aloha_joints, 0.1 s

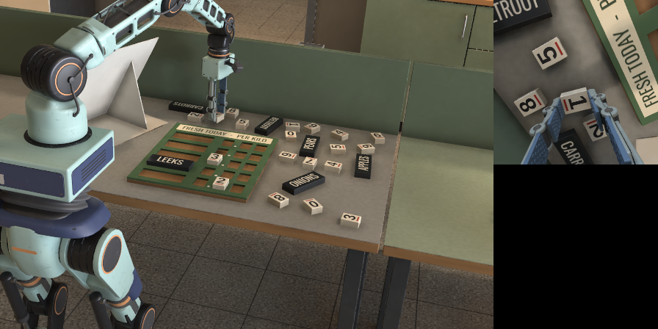R joints 24 65 17 57 -18 60 -84, 663 -184 38, 1 0 -100, -97 23 -1, 43. Torso joints 384. Base. Camera -1235 -748 850, 87 21 -45, 26 -96 6
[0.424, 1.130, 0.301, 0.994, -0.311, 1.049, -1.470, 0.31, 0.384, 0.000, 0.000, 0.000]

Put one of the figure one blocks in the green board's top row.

[0.438, 1.070, 0.287, 1.053, -0.288, 1.046, -1.394, 0.24, 0.384, 0.000, 0.000, 0.000]
